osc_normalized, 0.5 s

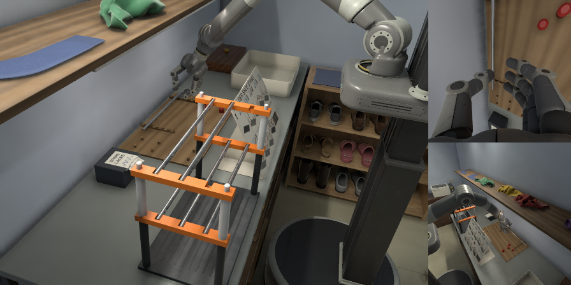R 796 -81 153, 45 1 -89, -89 2 -45, 22, tips 0 -23 176, 30 21 178, 0 22 178, -30 21 178. Base. Camera 262 1267 820, 22 -81 -54, -95 -30 5

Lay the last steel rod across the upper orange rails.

[0.420, -0.135, -0.331, -0.023, 0.118, -0.013, 0.72, 0.000, 0.000, 0.000, 0.000, 0.000, 0.000, 0.000, 0.000, 0.000, 0.000, 0.000, 0.000, 0.000, 0.000, 0.000]
